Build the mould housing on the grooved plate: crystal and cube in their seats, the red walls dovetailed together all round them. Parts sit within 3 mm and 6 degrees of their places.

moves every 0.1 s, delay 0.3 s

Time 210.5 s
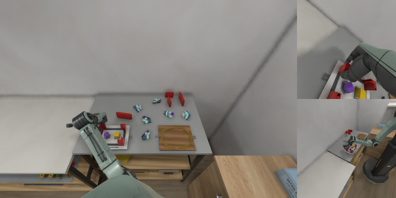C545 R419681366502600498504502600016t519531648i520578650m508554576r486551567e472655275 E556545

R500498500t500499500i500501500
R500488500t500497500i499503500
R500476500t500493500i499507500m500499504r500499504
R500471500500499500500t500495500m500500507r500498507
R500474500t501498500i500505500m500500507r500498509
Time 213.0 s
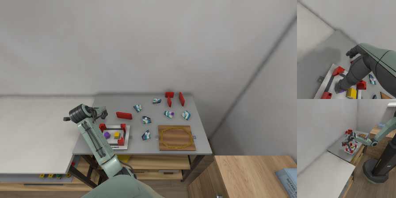C545 R423669368501600499508501600113t520491648i531622650m508625650r486549579e471653279 E556545

R550500521503514502500t500511500i500493499m500489500
R550500521503513503500t500511500i500491500m500489500
R551501521503514503500t500511500i500490500m500489500
R551500521503514502500t500511500i500489500m500489500
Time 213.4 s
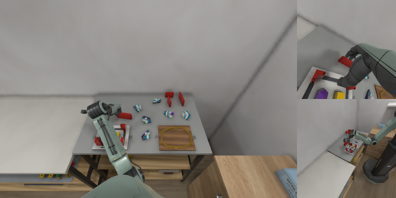C545 R443669376497600503527498596088t520506648i530612650m508612650r486549579e478655280 E556545

R550500522503513502500t500510500i500489500m500489500
R550500522504514503500t500509500i500489500m500489500
R550500521504514502500t500508500i500489500m500489500
R550499521503514502500t500508500i500489500m500489500
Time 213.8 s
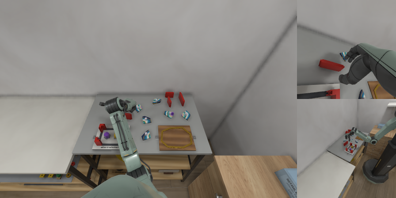C545 R466669386493599508546496589061t520519649i530600650m508598650r486549579e486656282 E556545

R550499521503514502500t500508500i500489500m500490500
R550500521503514502500t500502500i500495500m500495500
R550500522504513503500t500502500i500495500m500497500
R550500522504513503500i500499500
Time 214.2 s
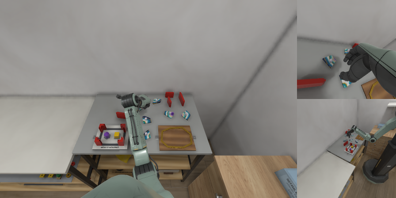C545 R488669395491599515564494577036t520529649i530586650m508584650r486549579e493655286 E556545

R550500521503514502500t500505499i500497499m500497499r500500499
R550499521503514502500t500501500i500499500m500499500r500500501
R550500521504514502500t500502500i500499500m500499500r501500500
R549500521504514502500t500505499i500497500m500498499r500500498
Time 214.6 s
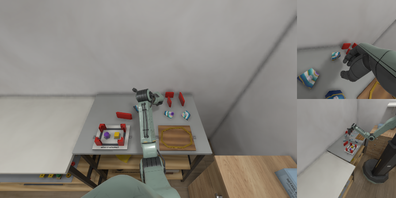C545 R510669405490597521578494562029t520532649i530580650m508579650r486549579e500653292 E556545

R549500521503514503500t500499500i500501500m501500500r500499500
R550500522503514503500t500499500i501500500m500501500r500500501
R550500522504513502500
R549500521504513502500
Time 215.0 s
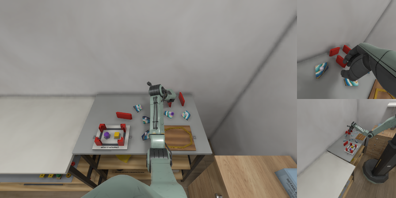C545 R533669414491596528590496543022t520536648i530578650m508577649r487549578e508647299 E556545

R548501521503514502500
R543502519503513502500i499500500
R536504516503510502500
R524508511502507501500
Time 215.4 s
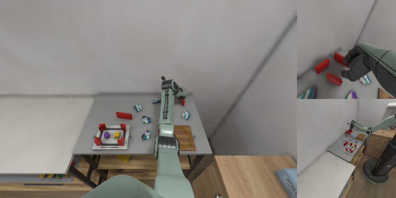C545 R555669423493594534597498524025t520534648i531578650m508579649r487549580e516638308 E556545

R513509506501504500500
R504506502
R500501501
hold
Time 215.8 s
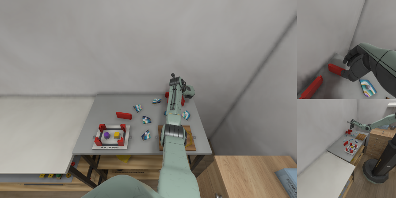C545 R569672429495593537599501510025t520534648i530579650m508579649r487549580e523627316 E556545

hold
R499512505
R498523510m500499500
R498523510t500503500i500496500m500496500
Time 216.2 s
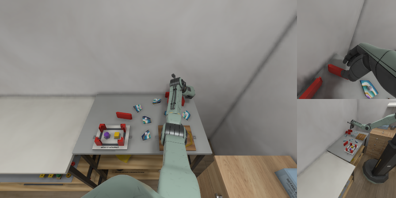C545 R570673429496593537599500510025t520534648i530579650m508579649r487549580e524626317 E556545

R498517507501500500500
R499510503t500503500i500496500m500496500
R500503501t500503500i500496500m500496500
Ri500496500m500496500
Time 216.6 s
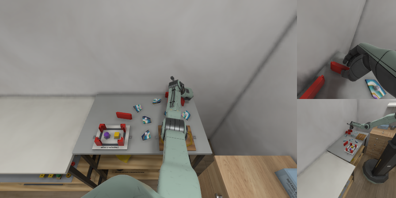C545 R569681433496593537599500510022t520536648i530577650m508576650r487549580e524621320 E556545

Rt500503500i500496500m500496500
Rt500503500i500496500m500496500
Rt500498500i500496500m500496500
Rt499500500i501500500m501500500
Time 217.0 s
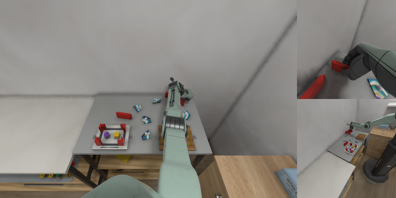C545 R569683434496592538599500510014t520539648i530572650m508572650r487549580e524619322 E556545

R500498499t500508498i500498499m500498499r500500498
R499487499t501516496i499496498m500496498r500500496
R498473499500499500500t502518494i498492497m499493496
R493466496500497500500t502516495m499492496r500500496
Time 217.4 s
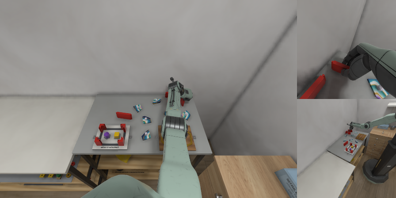C545 R569682434496592538599500510013t520538649i531569650m508569650r487549580e524619322 E556545

R487464493500496500500i498491497m499491496r500500497
R482468490500494500500r500500497
R475475487499492500500r500500497
R469482484499490500500t502516495i499491497r500501497
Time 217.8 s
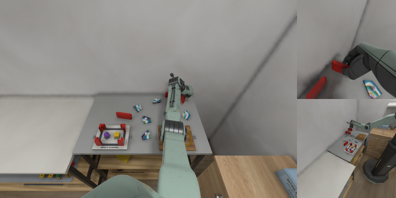C545 R567671432495592538599500513009t520542648i530570650m508569649r487549575e523623319 E556545

R462488480500488500500
R457494477499485500500r500501497
R453498475499484500500
R452500475499484500500
